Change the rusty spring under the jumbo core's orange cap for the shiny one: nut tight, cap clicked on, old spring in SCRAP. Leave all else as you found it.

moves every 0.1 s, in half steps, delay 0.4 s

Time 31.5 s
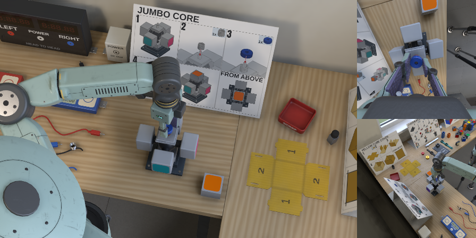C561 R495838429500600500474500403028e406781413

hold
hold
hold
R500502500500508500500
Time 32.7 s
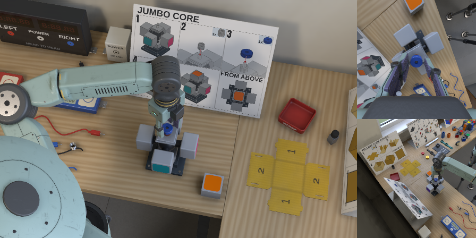C561 R495837429500600500418500442039e407790417

R500500500500614500500e502500501
R500500500500612500500e498498499
R500500500500614500500e500502500
R500500500500614500500e500500500
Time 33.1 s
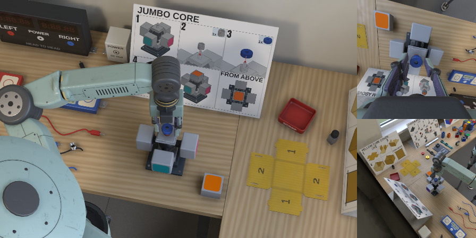C561 R495837429500600500403500522039e407794419

R500500500500614500500e502502501
R500500500500614500500e500500500
R500502500500614500500e502504501
R500500500500614500500e500500500
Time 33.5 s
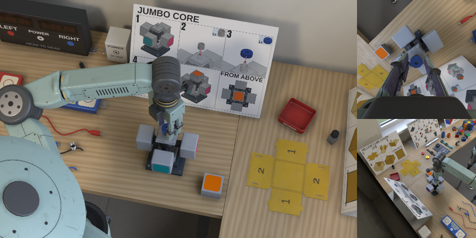C561 R495837429500600500450500587039e407794419

R500500500500612500500e500500500
R500500500500614500500e500498500
R500502500500616500500e502502501
R500500500500614500500e500500500
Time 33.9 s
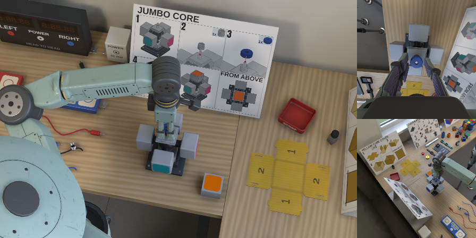C561 R495837429500600500531500595039e407795419

R500500500500612500500e500502500
R500500500500614500500e500500500
R500500500500614500500e502502501
R500500500500612500500e500498500
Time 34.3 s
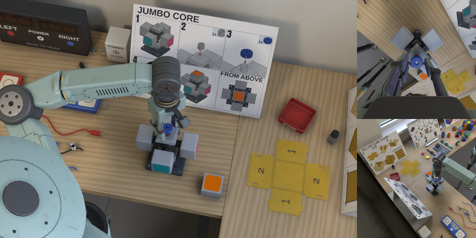C561 R495838429500600500591500541039e407795419

R500500500500612500500e500500500
R500500500500612500500
R500500500500614500500e503516507
R500502500500606500500e502502501
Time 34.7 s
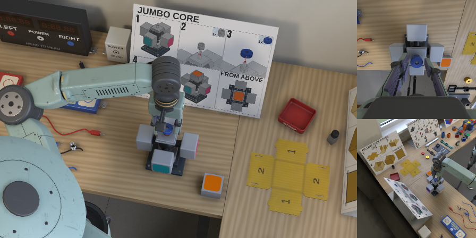C561 R495837429500600500591500460039e407795419

R500502500502568501500
R500500500
hold
R500500500500500500479
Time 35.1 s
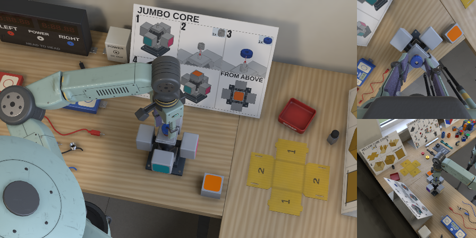C561 R495838429500600500534500406039e408797420

hold
hold
hold
hold
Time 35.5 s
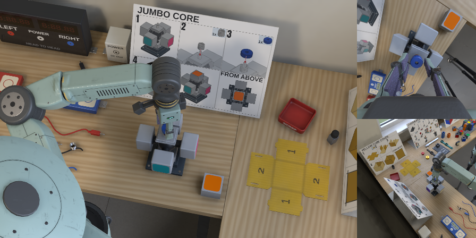C561 R495838429500600500523500403038e408798420

hold
hold
hold
R500500500500492500500
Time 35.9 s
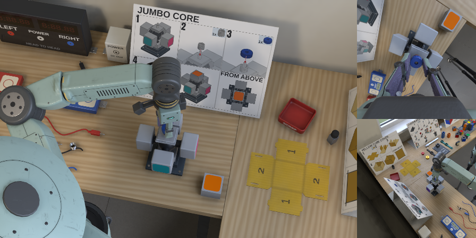C561 R495838429500600500523500403028e408798420

R500500500500454500500
R500498500500412500500
R500498500500390500500e492452479
R500498500500388500500
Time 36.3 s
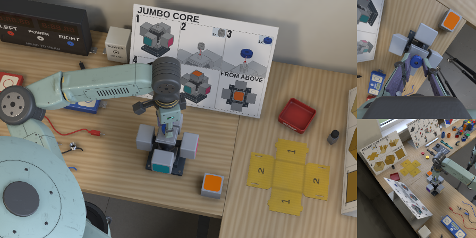C561 R495838429500600500525500403028e408797420

R499498502500388500500
R499498502500386500500e498480492
R499498502500384500500e499502502
R500498500500388500500e500500500
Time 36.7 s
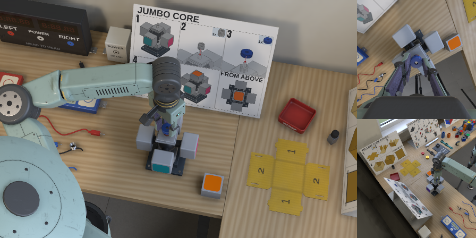C561 R496838429500600500583500444028e407789416

R500498500500386500500e499496497
R498498499500386500500e498494496
R498498499500386500500e499506502
R498498499500384500500e499496497
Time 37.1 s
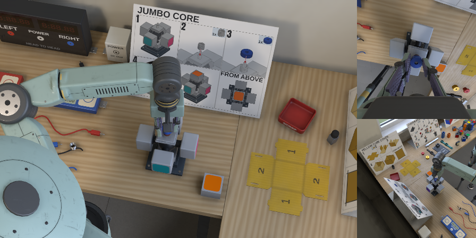C561 R496838429500600500597500523028e407786415

R498496499500386500500e498498499
R498496499500386500500e498498499
R498496499500388500500e500502500
R498496499500384500500e501506503
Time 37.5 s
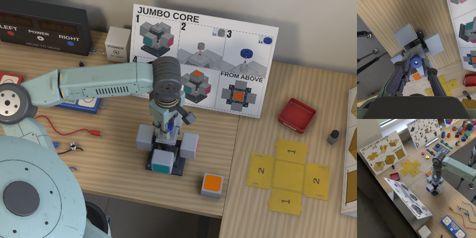C561 R496838429500600500548500588028e407786415

R498496499500386500500e500498500
R498496499500388500500e501504503
R499496497500388500500e500492496
R499496497500386500500e501498498
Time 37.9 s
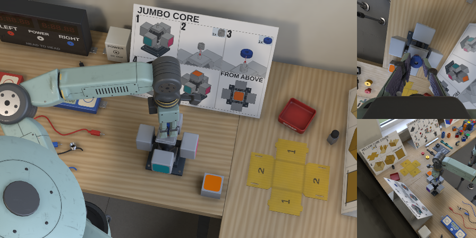C561 R496838429500600500467500594028e407787415

R499496497500384500500e501496498
R500496500500388500500e502500501
R501496498500386500500e501504503
R501494498500386500500e500500500
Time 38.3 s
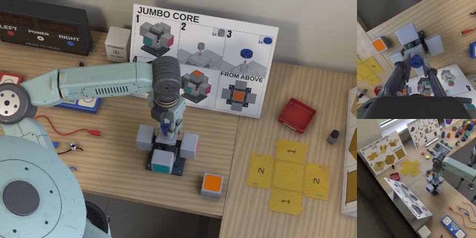C561 R495838429500600500408500539028e406786415

R501494498500386500500e501494498
R500494500500388500500e500490496
R500494500500386500500
R500494500500392500500e500472486
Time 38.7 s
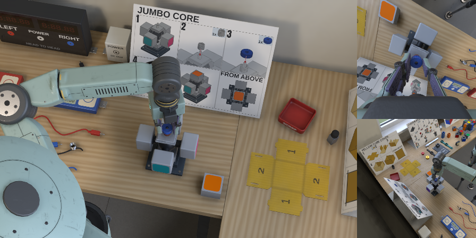C561 R495837429500600500409500458028e407786415

R500494500500430500500
hold
hold
hold
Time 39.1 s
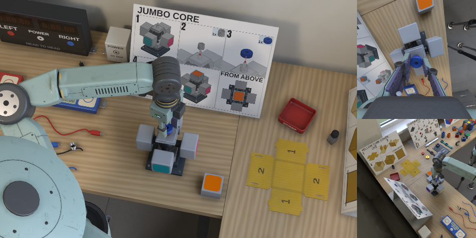C561 R495837429500600500468500405028e407782413

R500494500500500500511
hold
hold
hold
R500502500
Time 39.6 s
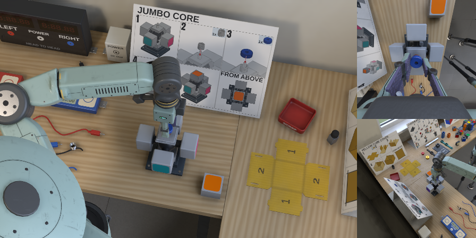C561 R495837429500600500479500402028e407782413

hold
R500500500500526500500
R500500500500570500500e499538521
R500502500500600500500
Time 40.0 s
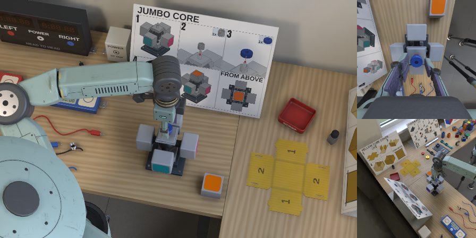C561 R495837429500600500479500402039e407781413

R500502500500612500500
R500502500500614500500
R500500500500616500500e507536516
R500500500500616500500e505518508
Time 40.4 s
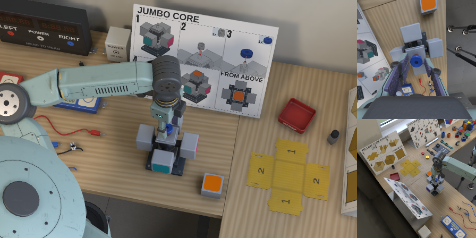C561 R495837429500600500440500420039e407788416

R500500500500614500500e501494498
R500500500500612500500e500498500
R500500500500614500500e498498499
R500502500500612500500e502504501
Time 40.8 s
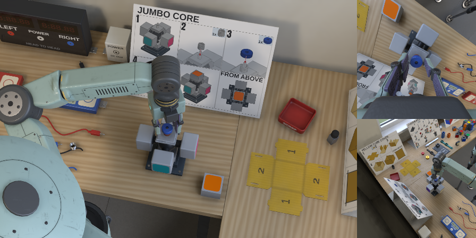C561 R495837429500600500400500491039e407795419

R500500500502614501500e498498499
R500500500500616500500e501504503
R500500500500616500500e498496499
R500502500500616500500e499506502
